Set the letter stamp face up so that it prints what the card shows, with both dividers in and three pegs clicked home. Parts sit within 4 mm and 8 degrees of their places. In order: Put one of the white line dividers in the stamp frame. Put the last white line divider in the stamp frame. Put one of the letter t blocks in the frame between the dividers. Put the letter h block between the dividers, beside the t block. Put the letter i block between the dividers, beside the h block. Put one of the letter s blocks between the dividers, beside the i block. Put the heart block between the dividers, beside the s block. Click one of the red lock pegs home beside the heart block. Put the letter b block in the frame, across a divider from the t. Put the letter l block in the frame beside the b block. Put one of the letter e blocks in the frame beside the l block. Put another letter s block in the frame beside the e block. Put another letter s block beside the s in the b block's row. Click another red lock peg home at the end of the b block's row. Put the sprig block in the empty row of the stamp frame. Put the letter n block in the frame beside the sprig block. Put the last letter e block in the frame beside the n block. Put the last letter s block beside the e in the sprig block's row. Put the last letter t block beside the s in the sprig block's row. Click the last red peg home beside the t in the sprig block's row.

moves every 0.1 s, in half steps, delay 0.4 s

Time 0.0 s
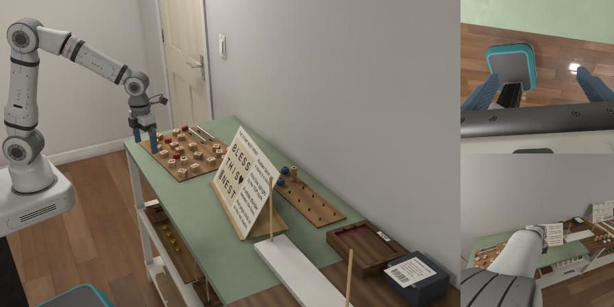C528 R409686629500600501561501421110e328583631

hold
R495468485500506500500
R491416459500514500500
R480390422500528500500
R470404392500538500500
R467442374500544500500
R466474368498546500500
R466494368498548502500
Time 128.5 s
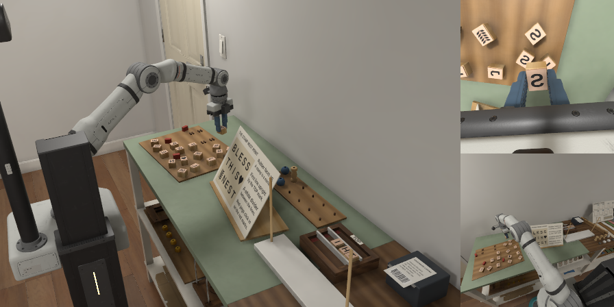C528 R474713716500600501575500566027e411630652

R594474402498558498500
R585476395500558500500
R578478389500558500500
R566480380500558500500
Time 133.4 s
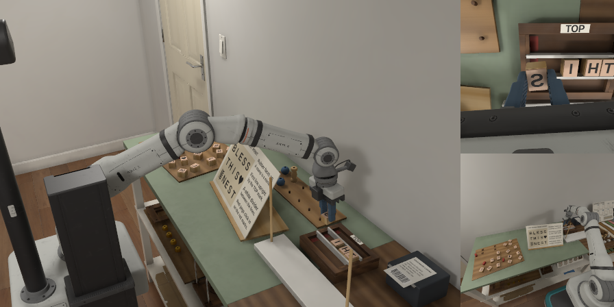C528 R558718558509600504547499412027e464635545

R500498500
hold
hold
R498502500
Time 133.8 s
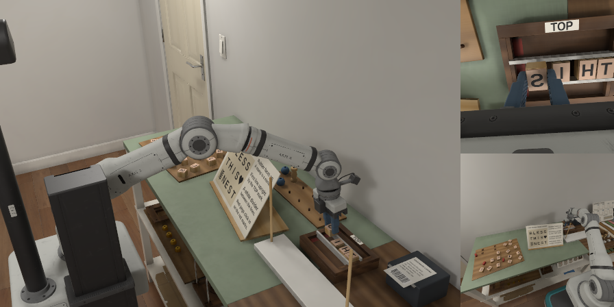C528 R560726553511599505540500408027e465638543

R496506501
R494510501
R494510501500500502500
R494508501
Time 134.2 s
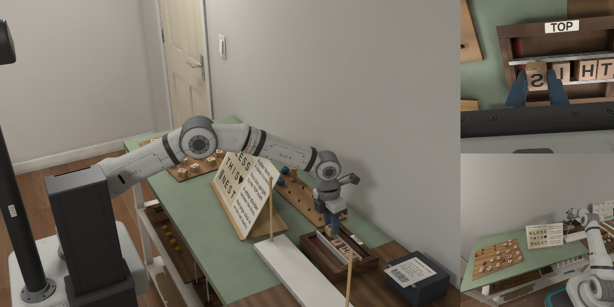C528 R560726553511599505540500408027e465638543

R494508499
R496506499
R498506498498502502500
R502506500497502507500
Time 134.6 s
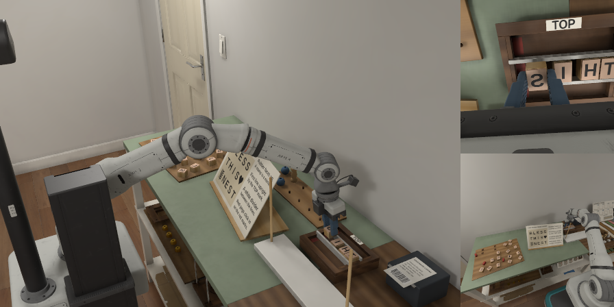C528 R559728553511599505540500408027e465638543

R502510502496500509500
R502512502496500511500
R502510502496500511500
R502510500496500509500
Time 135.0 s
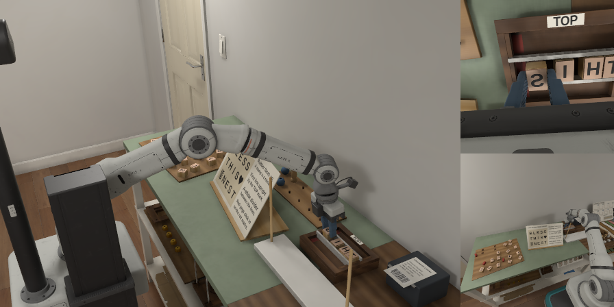C528 R558729552510599505540501408027e466638543

R501510496495500507500
R503508493
R503508491
R504506491500500500500
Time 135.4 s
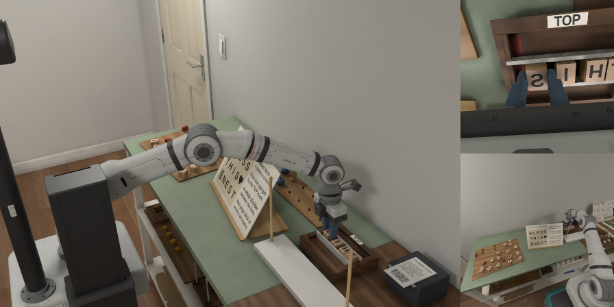C528 R559731553503600502539501408027e468645544

R504506491
R504504491
hold
hold
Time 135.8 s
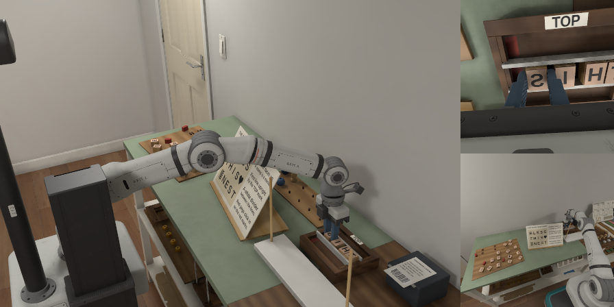C528 R559733552500600500539500408027e470650544

hold
R500500500500500500510
R500500500500500500504
hold
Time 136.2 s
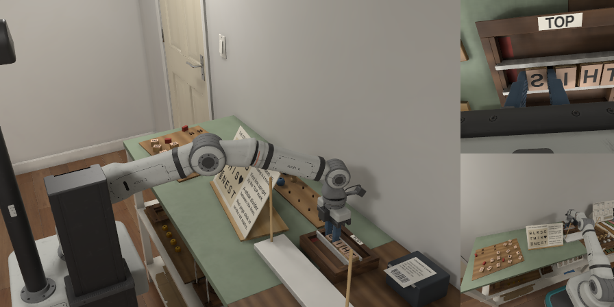C528 R560734550500600500539500408027e471652543

hold
R500496500
R500476500
R499452504500498500500
R487432521500494500500
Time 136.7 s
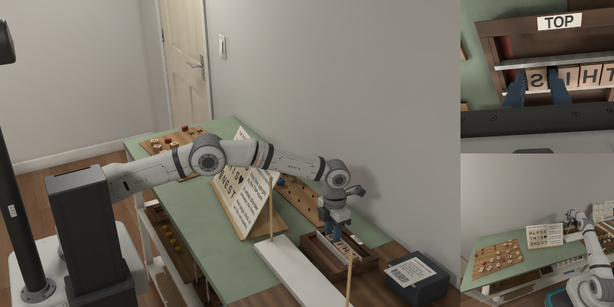C528 R560734550500600500539500408031e471652543

R475426541500490500500
R459418568500484500500
R448416586500478502500
R443420600500476502500
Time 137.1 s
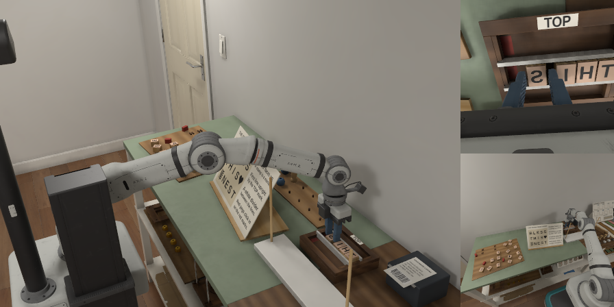C528 R560729550500600500540500408031e470649543

R443426602500476500500
R443426600500476500500
R442422598500474500500
R440422598500474502500
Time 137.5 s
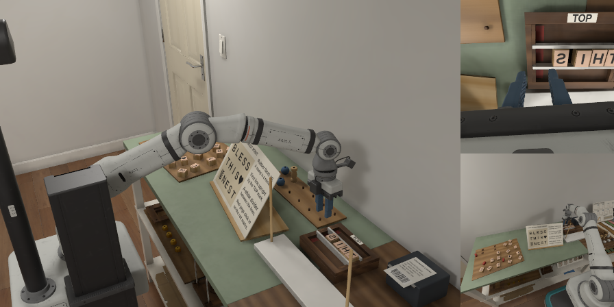C528 R553714562500600500549500413031e463635549

R438422598500474502500
R432428598500476502500
R428434594500476500500
R421446591500476500500
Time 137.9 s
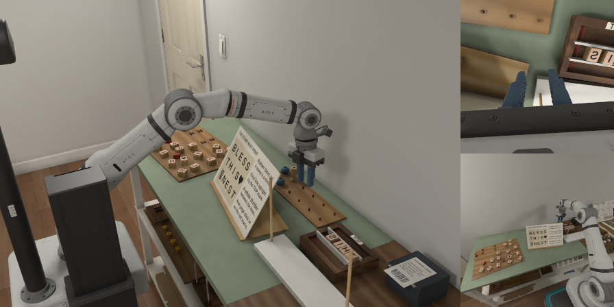C528 R541698582500600500564500423031e453622558

R415456591500476500500
R408472590500476502500
R406484588500474502500
R404500586500474502500
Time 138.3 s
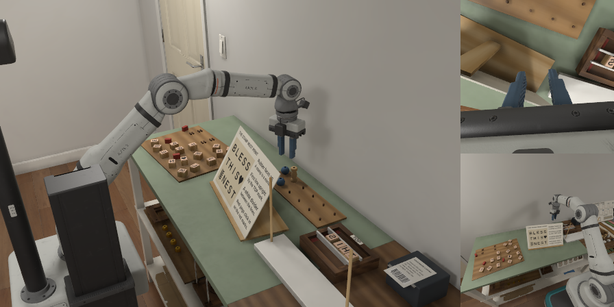C528 R528684602500600500576500435031e443613566

R402512587502474500500
R402524587502476500500
R404534588500476500500
R406544590500476502500
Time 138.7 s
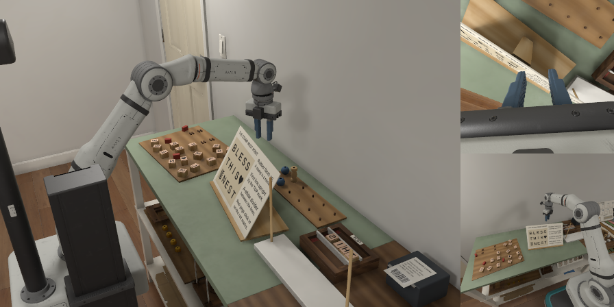C528 R510677620500600500586500449031e432605572

R408554590500474502500
R410560587500474500500
R410562589502476500500
R411564591502476500500
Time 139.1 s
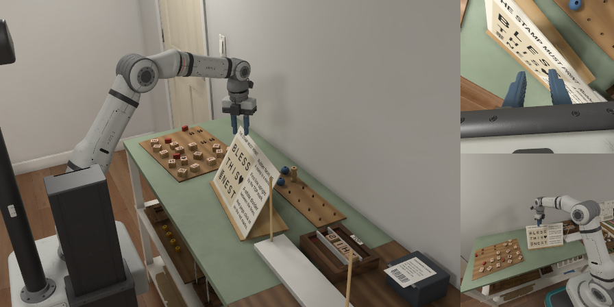C528 R490681638500600500594500465031e422602578

R413566591500476502500
R413566591500474500500
R415564591502476500500
R413558591502476500500
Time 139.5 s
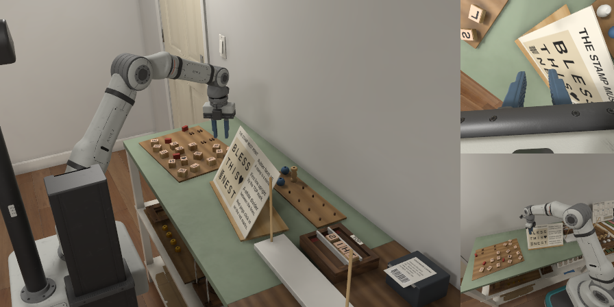C528 R472693656500600500598500482031e416604588

R414554589500476502500
R415556591500474502500
R416560588502476500500
R432560571502480500500
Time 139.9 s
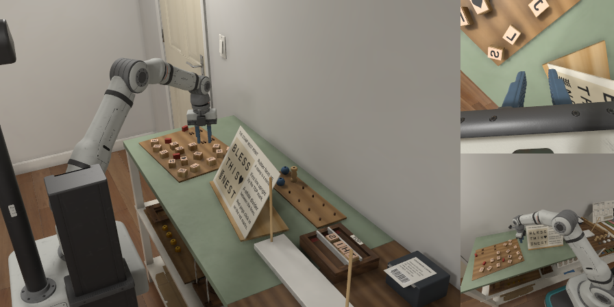C528 R454706674500600500600500500031e411611600

R452556549502486500500
R478546524
R491534508
R500516500
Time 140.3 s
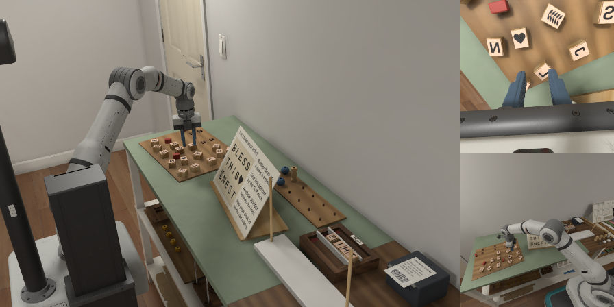C528 R437718692500600499599500517031e405622613

hold
R502500500
hold
hold
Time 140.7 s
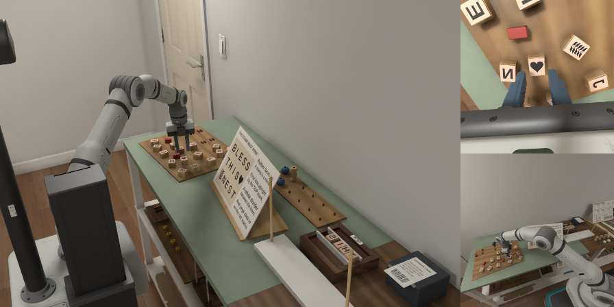C528 R430728699500600500597500523031e403630619

R500514500500500500505
R500528498
R500540498
R500536500
R500532500
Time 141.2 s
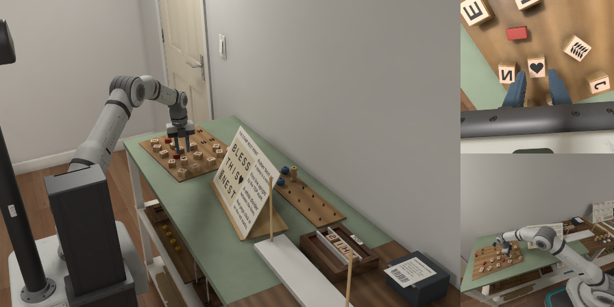C528 R430729699500600500597500523031e403630619

R500526500
R500516500
hold
hold
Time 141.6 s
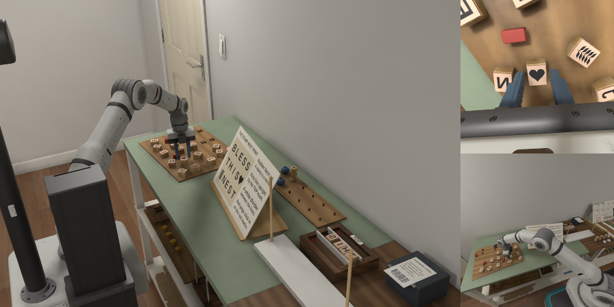C528 R430735699500600500597500523036e404633621

R500498500500500500464
hold
hold
hold
hold
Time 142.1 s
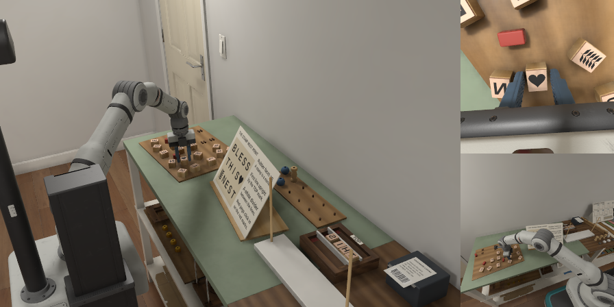C528 R430739699500600500597500523036e404635622

hold
R500498498
R500488498
R500472500
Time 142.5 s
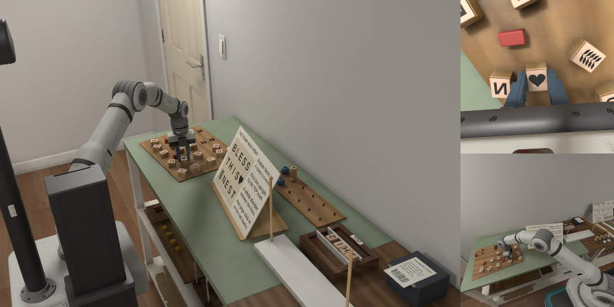C528 R430739699500600500597500523027e404635622

R500454500
R504442497
R517432483500504500500
R536424465500510500500
R558420441500518500500
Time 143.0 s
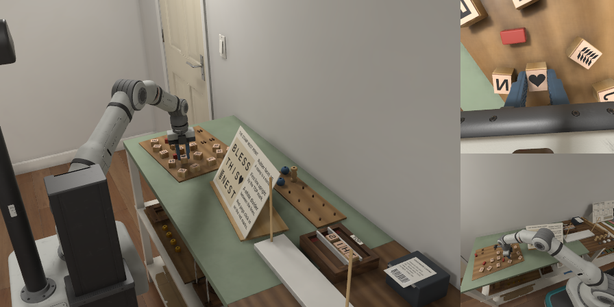C528 R430735699500600500597500523027e404634621

R576422423500522498500
R586432413500524498500
R588442413500524498500
R586442413500524498500
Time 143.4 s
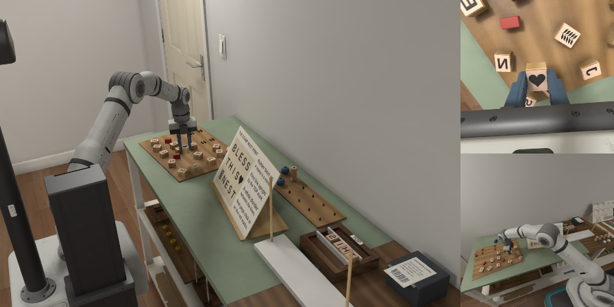C528 R435721694500600501598500518027e404626616

R586436415500524498500
R586428415502526498500
R588426415502526498500
R588424413500524498500
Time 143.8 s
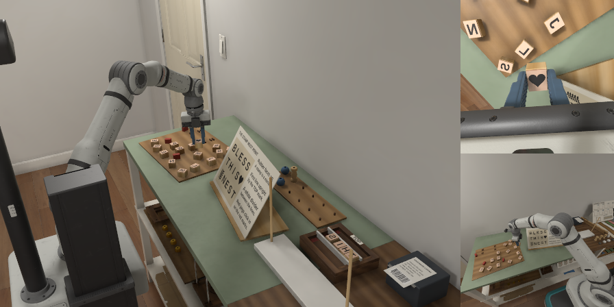C528 R452708677501600501600499502027e410613603

R586424413500524498500
R588428415502526498500
R589432417502526498500
R590440415500524498500
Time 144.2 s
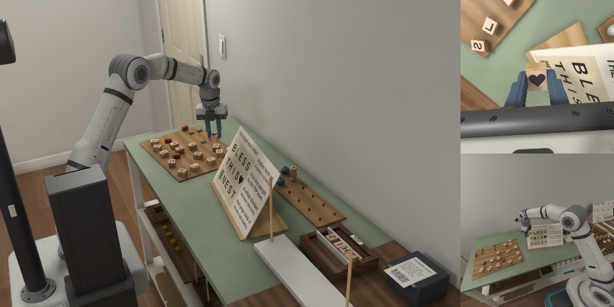C528 R469694660503600502599497484027e414605591

R593448416500524498500
R595462416502524498500
R595476418502526498500
R595492418502526498500
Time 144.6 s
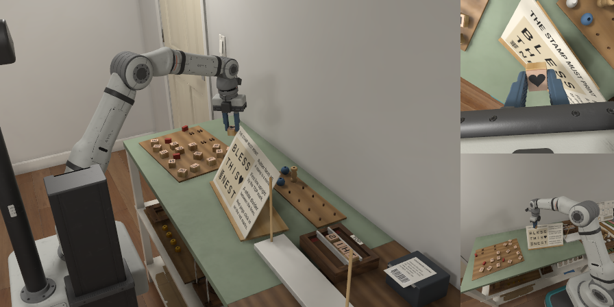C528 R487679643504600502594497467027e418601580

R593506418502524498500
R590522415502524498500
R586534413502524498500
R580550413504524497500
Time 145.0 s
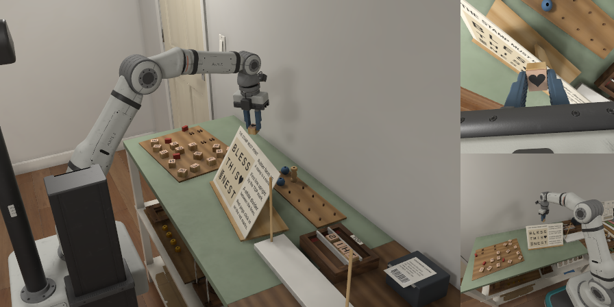C528 R506672626506600503587496451027e426602573

R574564412504524499500
R569574410504526499500
R565578409502526498500
R559582408502524498500
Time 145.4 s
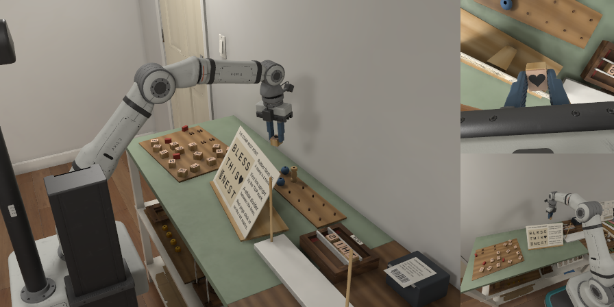C528 R524677609507600503578496437027e436607568

R554584407502524498500
R554584405504524497500
R554580405504524497500
R554580405504524497500
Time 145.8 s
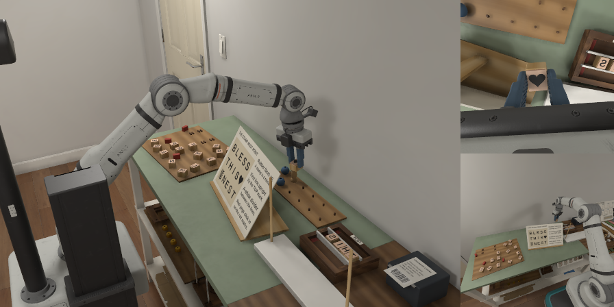C528 R538692590508600504565498424027e446613561

R553580409502524500500
R543572425502520500500
R531558448502514498500
R516542475
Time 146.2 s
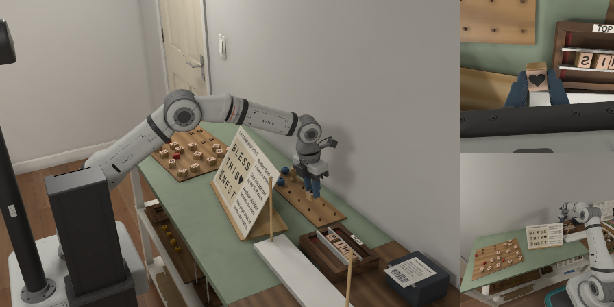C528 R549709571510599505551499414027e455622553

R504532491
R500518500500500500500
hold
hold
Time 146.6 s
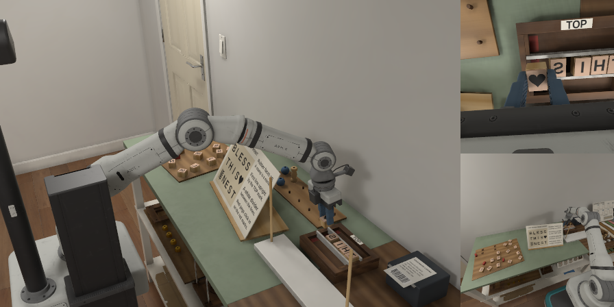C528 R557723558511599505540500408027e463633546

hold
R500500502
R500504500
R498510500
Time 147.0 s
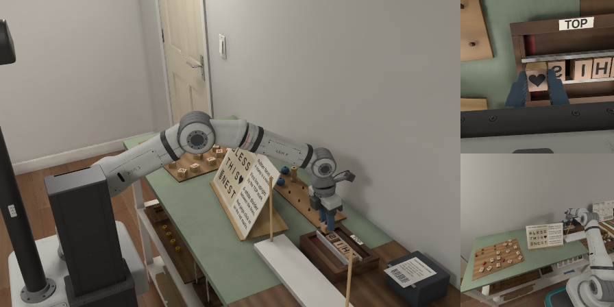C528 R557726557511599505540500408027e464635545

R498512500500502502500
R496510499
R496506499
R496504499
R500504500498500502500
R502506500497500505500
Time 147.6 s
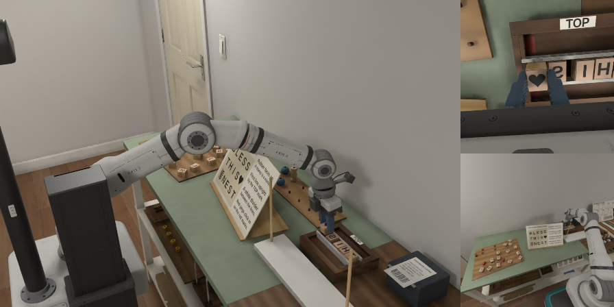C528 R557728557511599505540501408027e464636545

R504506497497500507500
R505502493
R504502489499500506500
R506500489497500507500
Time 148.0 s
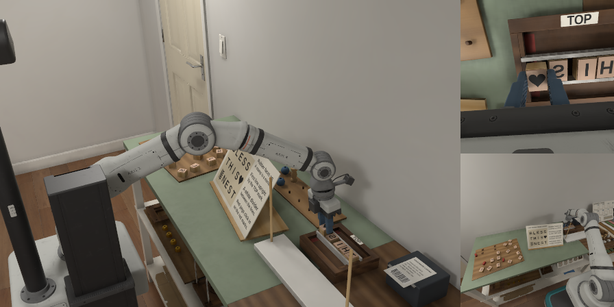C528 R557729557510599505539501408027e465637545

R506500491497500507500
R506500489497500505500
R504500489497500505500
R500502498
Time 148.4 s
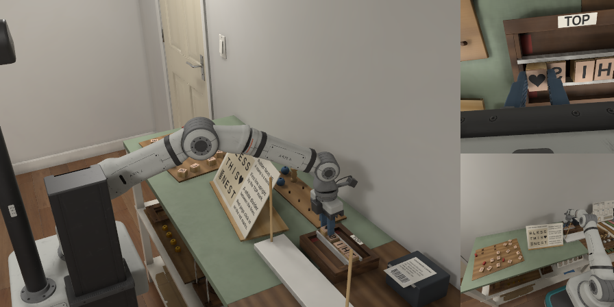C528 R557730556506600504539501408027e466641545

R497502507498500502500
R494500513498500502500
R494500513
R496500513498500502500
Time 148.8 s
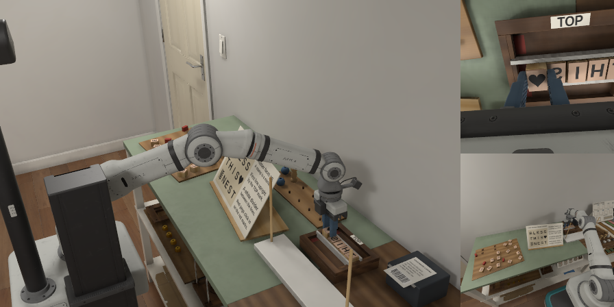C528 R559730554502600502539501408027e468646545

R497502509
R499508504500500502500
R498512500
R500512500
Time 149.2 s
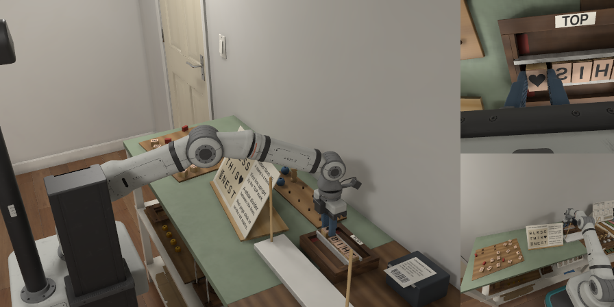C528 R558730555500600500539500408027e469646546

R500512500
R500512500
hold
hold
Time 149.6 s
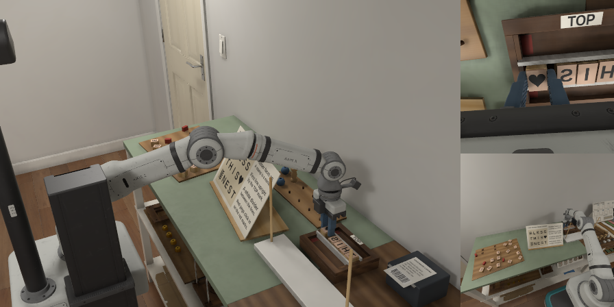C528 R557731557499600500539501408027e469648547

hold
R500500500500500500510
R500500500500500500504
hold
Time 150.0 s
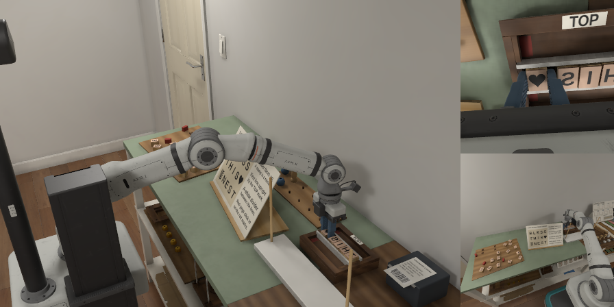C528 R557734556499600500539501408027e469649547

R500500500
hold
hold
R500496502
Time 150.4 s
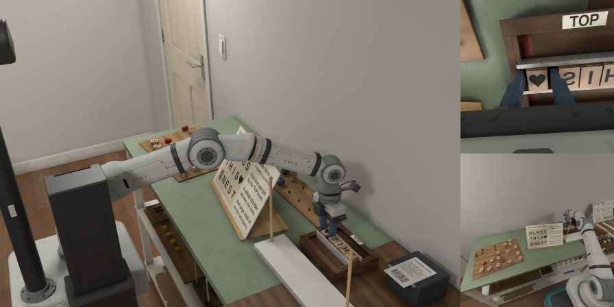C528 R557734557499600500539501408037e469649547

R500476500
R497452505
R487432521500494500500
R475426543500488500500
R460418572500482500500
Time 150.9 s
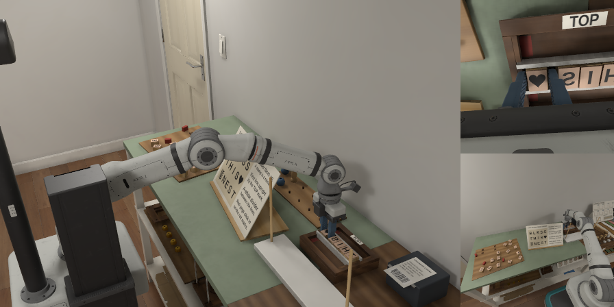C528 R557734557499600500539501408031e469649547

R450414592500478500500
R443418604500476500500
R443424604500476500500
R443426604500474500500
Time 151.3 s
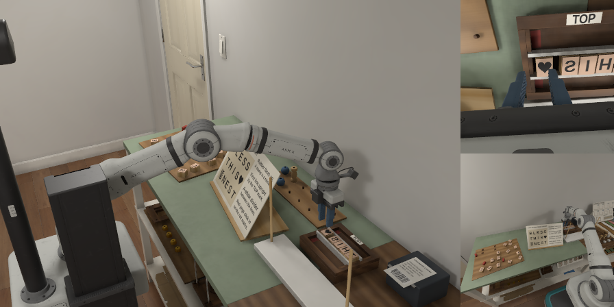C528 R555722561499600500543501410031e466641548

R441420604500474500500
R440420604500474502500
R435422603500476502500
R431428600500476502500
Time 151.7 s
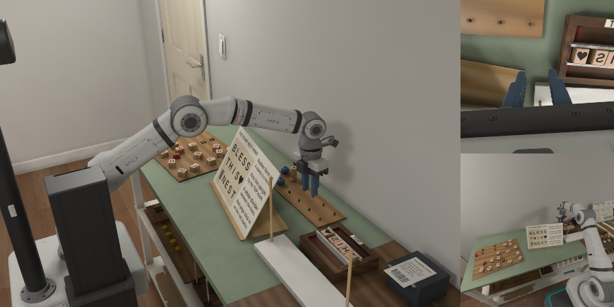C528 R545706580500600500557500418031e457626557

R424434599500474500500
R416448596500474500500
R411460595502474500500
R405476592502474502500
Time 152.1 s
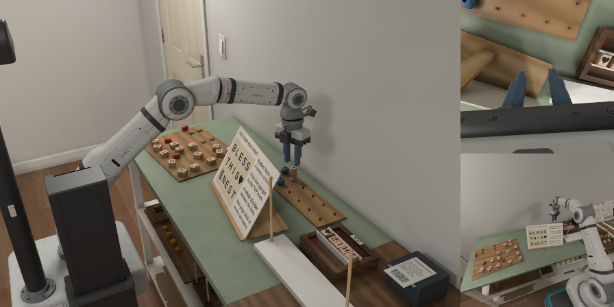C528 R532690601499600500571500429031e448618566

R403488593500474502500
R399504593500476500500
R397516592500476500500
R396528590500474500500
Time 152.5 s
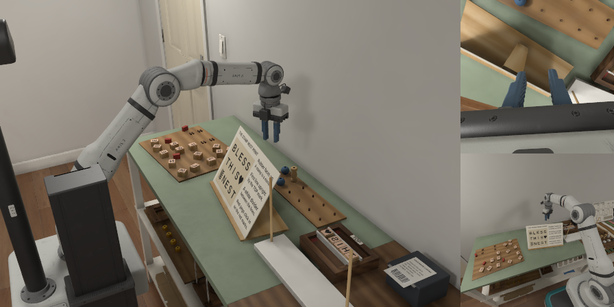C528 R516679621500600500582500443031e437610573

R401538591500474502500
R403548593500474502500
R403554593502476500500
R401560593502474500500
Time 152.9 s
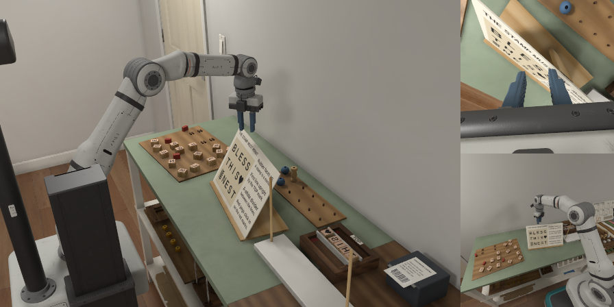C528 R495679639500600500591500458031e426605580

R403564593500474500500
R405566594500474502500
R407566594500476502500
R405562592502476500500
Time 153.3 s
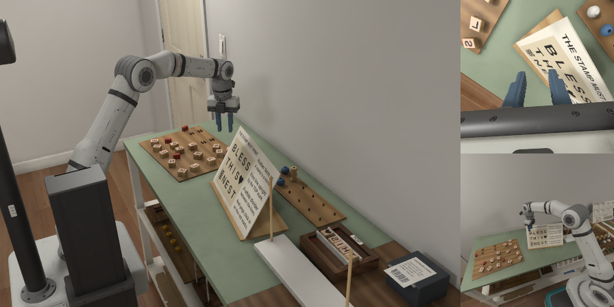C528 R475688658500600500597500475031e418606589

R405560592502474500500
R405554594502474500500
R407552594500474500500
R407556594500474500500
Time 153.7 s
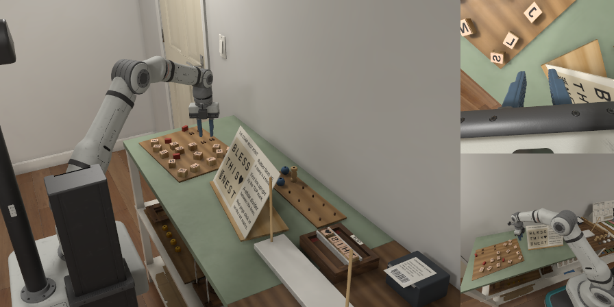C528 R456701677499600499600500493031e412612601

R410560589500476502500
R428562572502480502500
R450558552502486500500
R474546527
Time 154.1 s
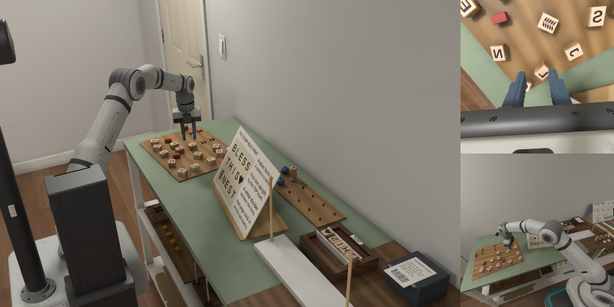C528 R437712696500600499599500511031e405623614

R492534510
R502518502
hold
hold
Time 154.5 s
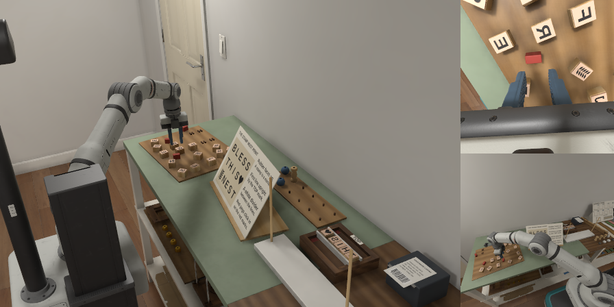C528 R422725711500600499597500525031e399639625

hold
R500512498500500500507
R500526498
R498534498
